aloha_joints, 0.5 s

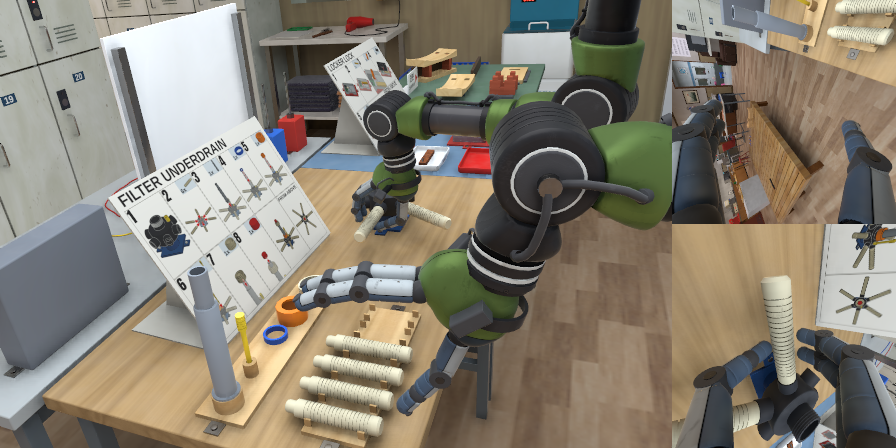R joints 23 -4 92 -6 -95 -10, 461 -389 65, 50 -19 -84, 84 -14 53, 27, tips 0 -22 145, 12 22 146, -12 22 146. L joints 1 -40 141 0 -84 -1, 356 224 246, 83 1 -56, -56 0 -83, 126, tips 0 75 145, 12 -74 147, -12 -74 147. Torso joints 754. Base. Camera 257 630 590, 24 -86 -45, -97 -22 -10
[0.018, -0.705, 2.455, 0.001, -1.470, -0.013, 1.00, 0.000, 0.075, 0.145, 0.012, -0.074, 0.147, -0.012, -0.074, 0.147, 0.394, -0.064, 1.607, -0.110, -1.663, -0.175, 0.21, 0.000, -0.022, 0.145, 0.012, 0.022, 0.146, -0.012, 0.022, 0.146, 0.754, 0.000, 0.000, 0.000]

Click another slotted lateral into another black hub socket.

[0.019, -0.705, 2.455, 0.001, -1.469, -0.014, 1.00, 0.000, 0.075, 0.145, 0.012, -0.074, 0.147, -0.012, -0.074, 0.147, 0.369, -0.106, 1.724, -0.133, -1.742, -0.211, 0.25, 0.000, -0.024, 0.146, 0.012, 0.023, 0.146, -0.012, 0.024, 0.146, 0.754, 0.000, 0.000, 0.000]
